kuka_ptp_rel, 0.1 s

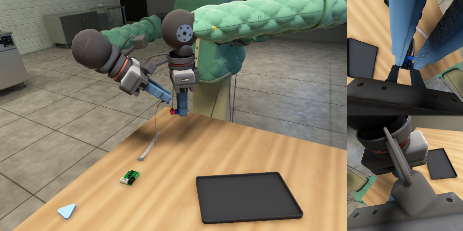R joints 89 -2 -74 56 -52 88 -72, 810 325 197, -53 56 -64, 73 68 0, 16. L joints 120 54 -116 102 106 -86 -4, 778 354 150, 1 0 -100, -73 -69 0, 27. Torso joints 482. Camera 1235 661 456, -69 -51 -51, -57 82 -4

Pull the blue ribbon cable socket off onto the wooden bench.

R: GRIP(0.0)
L: GRIP(17.7)
